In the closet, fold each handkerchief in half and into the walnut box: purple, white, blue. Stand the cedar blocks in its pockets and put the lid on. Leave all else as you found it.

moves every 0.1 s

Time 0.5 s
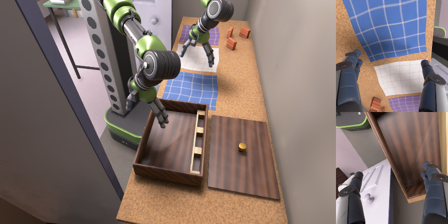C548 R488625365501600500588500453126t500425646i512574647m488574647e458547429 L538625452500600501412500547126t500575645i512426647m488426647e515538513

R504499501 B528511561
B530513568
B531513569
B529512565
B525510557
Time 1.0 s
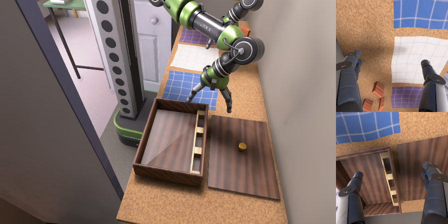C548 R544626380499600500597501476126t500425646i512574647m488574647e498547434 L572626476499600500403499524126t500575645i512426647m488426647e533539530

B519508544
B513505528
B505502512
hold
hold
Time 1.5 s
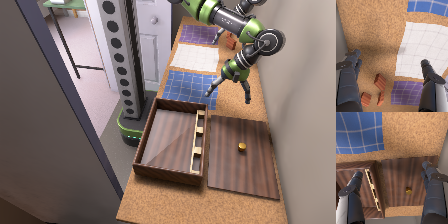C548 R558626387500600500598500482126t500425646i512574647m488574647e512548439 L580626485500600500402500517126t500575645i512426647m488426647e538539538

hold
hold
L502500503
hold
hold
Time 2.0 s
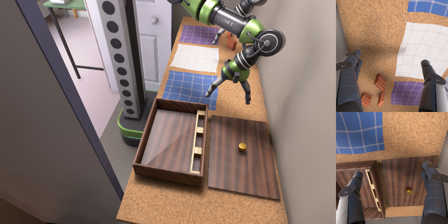C548 R558626387500600500598500482126t500425646i512574647m488574647e512547439 L580626485500600500402499517126t500575645i512426647m488426647e539538537

hold
hold
hold
hold
hold
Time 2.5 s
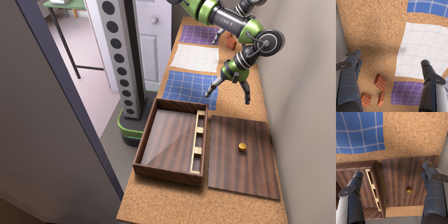C548 R558626386500600500598500482126t500425646i512574647m488574647e512547439 L579626484500600500402500518126t500575645i512426647m488426647e539539537

R499498501499500497500t500505500i500495500m500495500 L499499502499500497500t500495500i500505500m500505500
R498497501499500494500t500512500i500488500m500488500 L498497501499500494500t500488500i500512500m500512500
R497496502498500488500t500511500i500489500m500489500 L496496502498500488500t500488500i500512500m500512500
R496494502497500483500t500511499i500490499m500490499 L496494502497500483500t500489500i500511500m500511500
R496493503496500479500t500511499i500489499m500489499 L496493503496500479500t500489500i500511500m500511500
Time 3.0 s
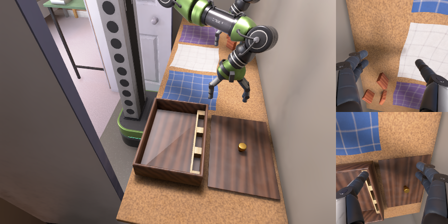C548 R558625386514599498597486482102t500440646i512559647m488559647e506551443 L579625485514599498403514517102t500560646i512441647m488441647e532545542

R496493505496500478500t500511500i500489500m500489500 L496492504496500478500t500489500i500511500m500511500
R497494513496500480500t500512500i500488500m500488500 L496494508496500480500t500489500i500511500m500511500
R498496523497500483500t500513500i500487500m500487500 L496496516497500484500t500489500i500511500m500511500
R498498540498500489500t500512500i500488500m500488500 L496498526498500489500t500489500i500511500m500511500
R499499554499500494500t500512500i500488500m500488500 L495499536t500489500i500511500m500511500
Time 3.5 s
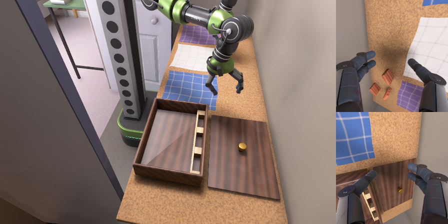C548 R558623395538592494591462483064t500459645i512540647m488540647e492558455 L578623490537593494409538517068t500543646i512458647m488458647e518554554

R499500565t500512500i500488500m500488500 L494500543499500497500t500489500i500512500m500512500
R499500570t500512500i500488500m500488500 L493501546t500488500i500512500m500512500
R498501572t500504500i500497500m500497500 L492501547t500499500i500501500m500501500
R498501572500500500500t500513497i500490498m500490498 L492502547t500491498i500507499m500507499
R498501572t500502500i500498500m500498500 L493502547501501500500t500495500i500504500m500504500
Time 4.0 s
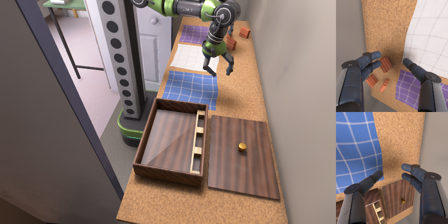C548 R557623424538592493591461483035t500475644i512527646m488527646e479561469 L576623509539592493409539516043t500530645i512470647m488470647e508559568

R498501572t500512497i500491498m500491498 L493502547t500495500i500505500m500505500
R499501572501500500500t500497501i500500501m500500501 L493501547501500501500t500493499i500506499m500506499
R499502572t500497501 L493501547t500483494i500514496m500514496
R499502572 L493501547t500501500i500501500m500501500
R499502572501500500500 L493502547500500500500
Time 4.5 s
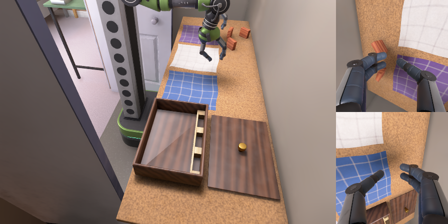C548 R557624454538592492591461483035t500474645i512525647m488525647e468561473 L573624529538592493409538517025t500521644i512479645m488479645e498561578

R499501572 L493502546
R499501572 L493502546
R499501571501500501500 L493501546501500500500
R499502571 L493501546i500499500m500499500
R500502572 L493501546501501501500
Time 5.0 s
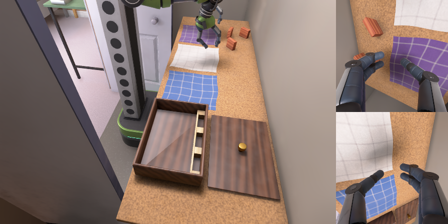C548 R556625484537592492591462483035t500473645i512525647m488525647e467561470 L570625548537593493409538517036t500527645i512475646m488475646e488561583

R499502573 L493501546
R499501572502500500500 L493502546
R499501572 L492502547
R499501572 L493502547
R499502572501500501500 L492502547
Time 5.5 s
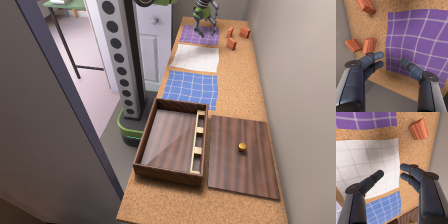C548 R556626515537593492591462482035t500473645i512525647m488526647e476561471 L567626568536593492409537518036t500527645i512474646m488474646e479560583

R496505571 L489504547
R491508568501500500500 L484508548
R483514563501500499500 L479514549501500499500
R478519555 L475519547
R478522543501500500500 L476522539501500500500
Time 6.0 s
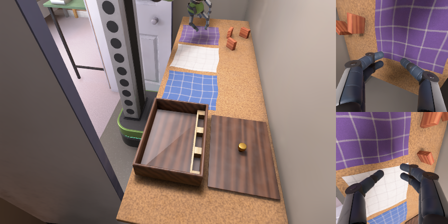C548 R550631541537592492591462482035t500473645i512526647m488526647e485560481 L560631588537593492409538518036t500527645i512474646m488474646e472558577

R483523530502500502500 L481523528501500502500
R490519517502500503500 L490519516502500503500
R496514507502500503500 L496514506
L499508501501499502500
R500504499
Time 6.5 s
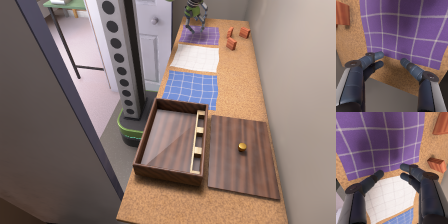C548 R547638547534594493592465481035t500473645i512526647m488526647e488559485 L557638594534594493408535518036t500527645i512474646m488474646e472558575

R499501499500500501500
hold
hold
hold
hold
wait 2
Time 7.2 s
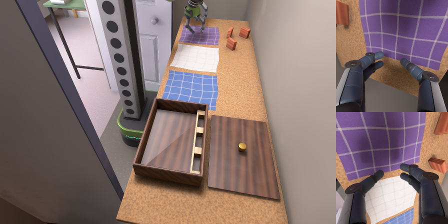C548 R547638547534594493592466481035t500473645i512526647m488526647e488559485 L557638594534594493408534518036t500527645i512474646m488474646e473558575

R499499499
L498499499
hold
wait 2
R499503500500499500500 L499503499
R499508501 L498508499
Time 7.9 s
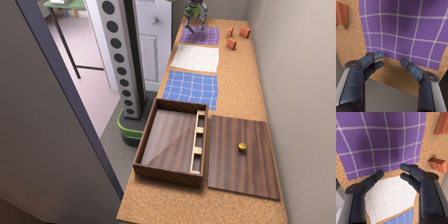C548 R547638547534594493592466482035t500473645i512526647m488526647e488559485 L556638593534594493408534518036t500527645i512474646m488474646e472558575

R499515503 L497515498
R499520504500499500500 L496519498
R500523504 L497522498500499500500
R500522502501499500500 L497522499
R499518500 L498518499
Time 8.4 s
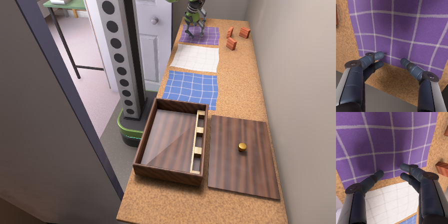C548 R547647548533594494592466483035t500473645i512526647m488526647e490558488 L555647593533594494408534517036t500527645i512474646m488474646e474559575

R500513500 L499513500
R502508498 L503507500501500501500
R505504496500500502500 L506504500501500502500
R509502494501500503500 L510502500501500504500
R512503493501500505500 L513502500501500505500
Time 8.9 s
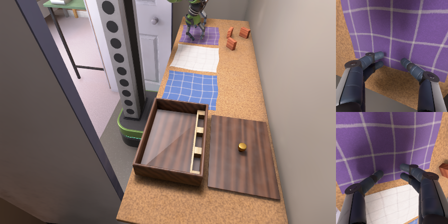C548 R549649548531595495593468483036t500473645i512526647m488526647e493558490 L557650593531595494407531517037t500528645i512474646m488474646e477559576

R512504494502500509500 L515503500502500509500
R512505494502500514500 L514504499503500513500
R510506495503500518500 L512505499503500517500
R509507496503499519500 L510505499504501519500t500498501
R507506496503499517500 L509505499503501517500
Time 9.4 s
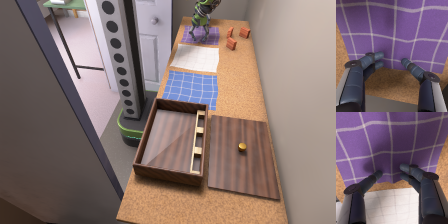C548 R552651547510600499598491482038t500470645i512526647m488526647e504553495 L561651593509600498402509518038t500530646i512474646m488474646e492561580

R506505497502500513500t500503501 L507504499503501513500
R503504497501500508500t500505500 L505503500502500508500t500495500
Rt500506500
Rt500507499 Lt500493499
Rt500507499
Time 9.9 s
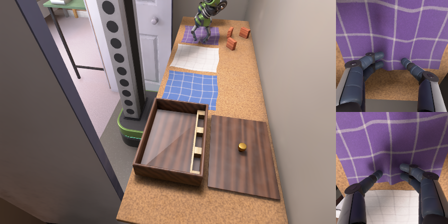C548 R553651547499600501598501482037t500471646i512525647m488525646e513548500 L562652593499600500402499518036t500528646i512474646m488475646e502561581

Rt500507499m500501500
Ri500501500 Lt500496499
hold
Lt500498499m500498501
Li500499501
Rt500503499m500502501 Lt500501500i500498501
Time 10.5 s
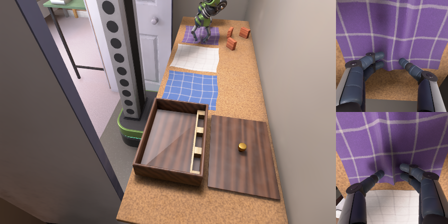C548 R553651547500600501598501482034t500475646i512525646m488525646e513549500 L562652593499600500402499519031t500524645i512475646m488476646e502561581

Rt500501499i500496500m500496500 L498501500t500496501i500504501m500504501
R497501498 L497501500
R495500499t500499500i500496500m500496500 L495501500500500500500i500505500m500505500
R493500499i500495500m500496500 L494501501t500494500i500506500m500506500
R493501500t500499501 L493501501t500494500i500507500
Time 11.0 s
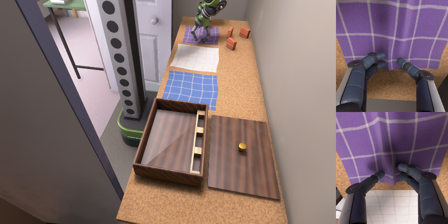C548 R553651546500600501598500482029t500475645i512521647m488522646e512549499 L562651593500600500402500519023t500519646i512478647m488480647e501561581

R493501500i500495500m500496500 L493501501t500494500m500506500
R493501500i500495500m500496500 L493502500t500494499i500504499m500506499
R493501500i500499499m500496500 L493502500t500494499i500501499m500506499
R493501500t500499500i500499499m500496500 L494501500t500494500m500505500
R493501500m500496500 L494501500m500505500
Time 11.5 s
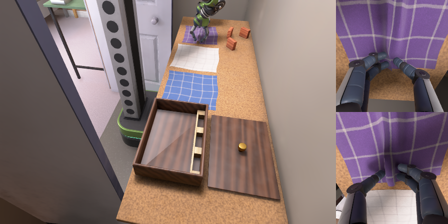C548 R551651547500600501598500482026t500476645i512521646m488517646e510550498 L560652593500600500402500519009t500510646i512481647m488487647e499561581

R493501500m500496500 L494501500t500495500m500505500
R493501500m500495500 L494501500t500495500m500506500
R493501499t500503499i500498500m500497499 L494501500t500494500m500501500
Rt500509497i500494498m500492497 Lt500495500
Rt500514495i500490497m500488495 L495502500t500497498i500503499m500506498
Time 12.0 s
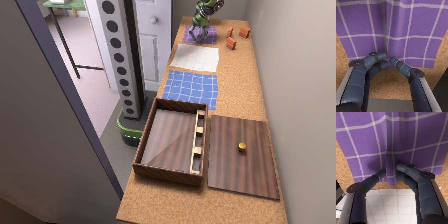C548 R550652547500600500598500482018t500480644i512517645m488514646e509551498 L559651594500600500402500519003t500504646i512481647m488486648e497561580

Rt500502501i500497501m500501500 Lt500492495i500508498m500512496
Rt500499503i500499502m500505502 Lt500488492i500512496m500517494
Rt500498503i500499502 Lt500488493m500516494
Rt500502501i500497501 Li500509497
Rt500504501i500496501
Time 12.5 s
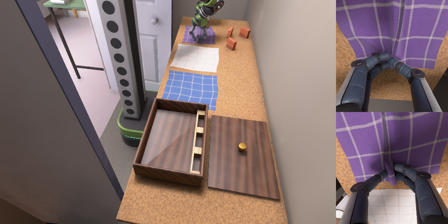C548 R550651547500600501598500482014t500483645i512513647m488516646e509551498 L559652594500600500402500519000t500501643i512486645m488490647e497561580

Ri500495500
Rt500505500i500494499
Rt500506499i500493499
Rt500501499
Ri500494499
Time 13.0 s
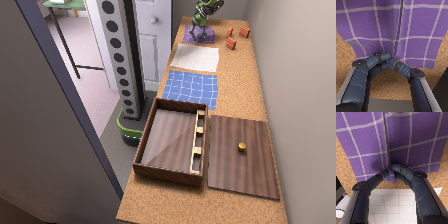C548 R549651547500600501598500482011t500485646i512509647m488517647e509551498 L559652594500600500402500519000t500500643i512488645m488490647e497561580

Rt500504499i500497499m500498500
Rt500510497i500493497m500494498
Rt500516494i500489495m500490497
Rt500516493i500488494m500490496
Rt500512495i500490495m500492497
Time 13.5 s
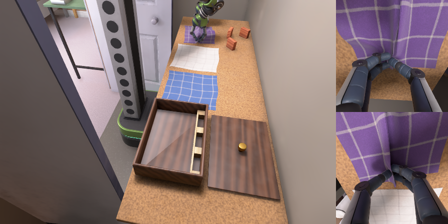C548 R549652547500600501598500482000t500492644i512506646m488510644e509551498 L559652594500600500402500519000t500501643i512488644m488490647e497561580

Ri500489495
R499499500500500499500 L497500500500500499500
R499497500499500497500 L497497500499500497500
R499493500499500493500 L497493500499500494500
R498486500498500489500 L497486499498500489500
R497482499497500486500 L497481499497500487500
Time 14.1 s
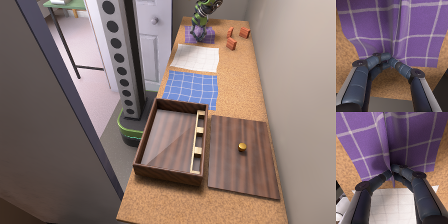C548 R550650547506600499598494482000t500493644i512506646m488510645e504554495 L558650594506600499402506519000t500501643i512488644m488490647e493561580

R497482499498500487500 L497481499497500487500
R497486499498500489500 L498485500498500490500
R498492499 L499491500
L500496500500500497500
hold
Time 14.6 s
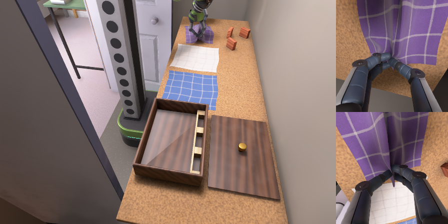C548 R549644547520598497596480482000t500493644i512506646m488510645e496557490 L558644594519598496404519518000t500501643i512489644m488490647e484561578

hold
hold
R499499499
hold
hold
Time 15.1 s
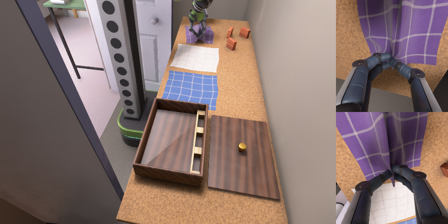C548 R549644547520598497596480482000t500493644i512506646m488510645e496557490 L558644594519598496404520518000t500501643i512489644m488490647e483560578

hold
R499494500500500499500 L499494499500500499500
R499488500500500497500 L499488499499500497500
R498477499499500494500 L498477499499500494500
R497469499498500491500 L497468500498500491500
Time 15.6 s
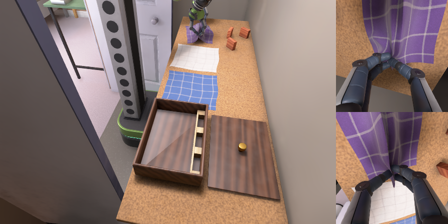C548 R550641547522597496596477482000t500493644i512506646m488510645e494558489 L558641594522597496404522518000t500501643i512489644m488490647e481560577

R497461499498500489500 L497461500498500489500
R498457499498500488500 L498457500498500488500
R503456499498500488500 L503456499498500488500
R508456498497500488500 L509455497498500488500
R517456496497500488500 L517456496498500488500
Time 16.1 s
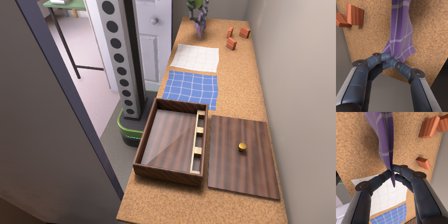C548 R551624547538592494591461484000t500493644i512506646m488510645e487560484 L559624593538592493409538517000t500501643i512489644m488490647e471558574

R524456494497500488500m500493498 L524456495498500488500
R528457492498500489500 L528457492497500488500
R528459489498500489500 L528459489498500489500
R522466479498501491500i500488495 L522466479498500491500
R514474467498501493500t500511495 L514474467499500493500
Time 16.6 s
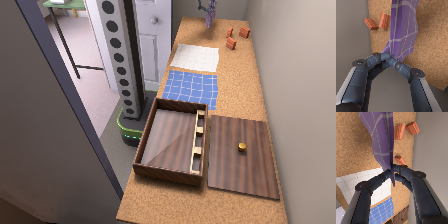C548 R562606543552585491583447485000t500493644i512506646m488510645e487560484 L571606590552585491417553516000t500501643i512489644m488490647e472558576

R503484452 L503484452
R495491442499500497500 L495491441499500497500
R489496434m500493497 L489496434
R487499432 L487498431
R487500431 L486500431
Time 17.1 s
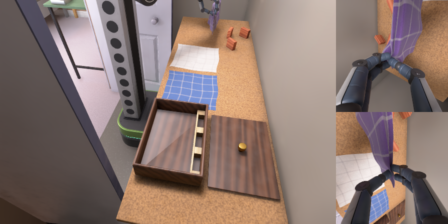C548 R561602519555583491581444485000t500493644i512506646m488510645e476561472 L570602566556582491419557515000t500501643i512489644m488490647e470558585

R487500432 L487500431
R487500432500501500500 L487501431
R487500432 L487501431499501501500
R487500432 L487501431
R487499432 L487500431
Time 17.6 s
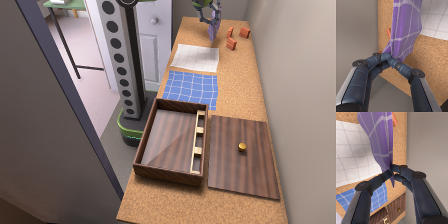C548 R557602490555583491581444484000t500493644i512506646m488510645e459560466 L566602537556583490419556516000t500501643i512489644m488490647e480560591

R487499432 L487500431
R487499432 L487500431
R487500432 L487500431
R487500432 L487500431499501500500
R487500432 L487500431
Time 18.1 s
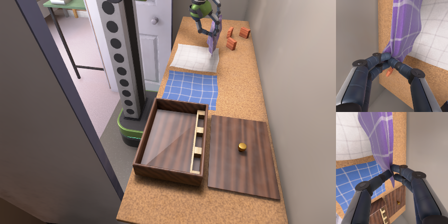C548 R552602461555583491581444484000t500493644i512506646m488510645e450558474 L561602508556582490419557516000t500501643i512489644m488490647e495561580

R487500432 L487500432
R487499432498501500500 L487500431
R488499432 L487500431
R488499431 L488499431
R488500431499501500500 L488499432
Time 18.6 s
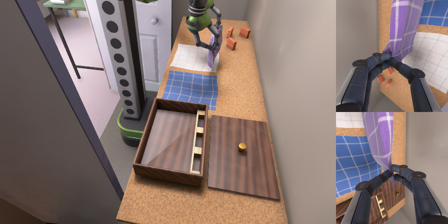C548 R547602433556583491581444484000t500493644i512506646m488510645e459559482 L556602479556582490419557516000t500501643i512489644m488491647e504558559

R488500432 L488499433
R489499435 L488499436
R491499442 L490499443
R493498451 L492498452
R496499465 L495498466
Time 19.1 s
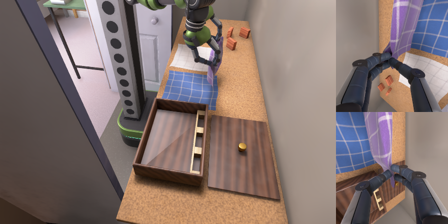C548 R543602406556582490581443484000t500493644i512506646m488510645e472561475 L552602452556582490419557516000t500501643i512489644m488491647e508550537

R498498478 L498498479
L499499491
R499498497499501500500
L499499501500501500500
L499499501
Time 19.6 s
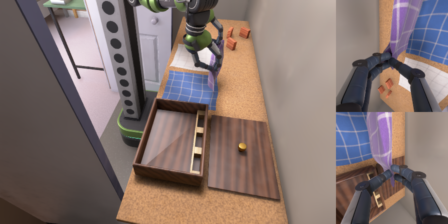C548 R542602400556582489581443484000t500493644i512506646m488510645e475561472 L552602447555583489419556516000t500501643i512489644m488491647e509547532

hold
hold
hold
hold
R499499503 L499499503
